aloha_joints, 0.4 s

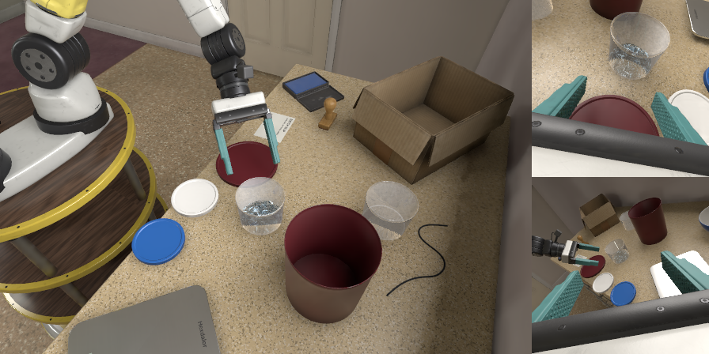R joints 30 2 -7 121 63 76 67, 503 -205 278, 49 78 -38, 77 -59 -22, 110. L joints 30 23 2 127 85 37 34, 588 224 52, 60 -48 -64, -63 -78 0, 92. Camera 904 -178 576, -38 55 -74, 83 56 -2
[0.519, 0.402, 0.033, 2.218, 1.487, 0.649, 0.597, 0.84, 0.525, 0.043, -0.128, 2.116, 1.108, 1.330, 1.171, 1.00]

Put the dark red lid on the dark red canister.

[0.514, 0.413, 0.038, 2.217, 1.509, 0.642, 0.579, 0.84, 0.525, 0.045, -0.128, 2.116, 1.107, 1.330, 1.169, 1.00]
